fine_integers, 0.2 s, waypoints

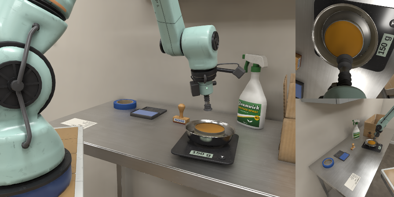R 723 126 124, 23 12 -97, -27 -95 -18, 40. Camera 381 -487 321, 25 94 -24, 97 -25 0
72260,12609,12387,-29408,4371,-3165,4000

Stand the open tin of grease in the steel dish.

70504,11982,15126,-28652,4335,-4916,4000
